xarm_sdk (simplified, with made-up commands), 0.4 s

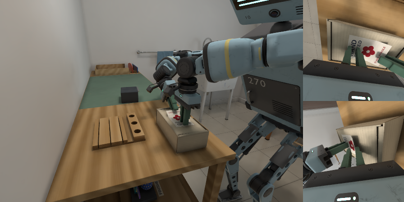R 565 -46 96, 1 82 -57, 0 -57 -82, 14. L 565 41 84, 1 0 -100, -1 -100 0, 14. Base. Camera 835 487 375, -27 -89 -38, -96 29 0
right.set_servo_cartesian([565.1, -46.5, 95.8, -125.0, -0.3, -0.4])
right.set_gripper_position(105)
left.set_servo_cartesian([564.6, 41.0, 84.5, 179.8, -0.4, -0.8])
left.set_gripper_position(108)
base.move(0.0, 0.0, 0.0)

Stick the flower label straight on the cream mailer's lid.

right.set_servo_cartesian([565.5, -65.9, 110.8, -125.0, -0.2, -0.7])
right.set_gripper_position(414)
left.set_servo_cartesian([564.5, 41.2, 81.2, 179.8, -0.1, -0.8])
base.move(-0.1, -0.1, 0.0)
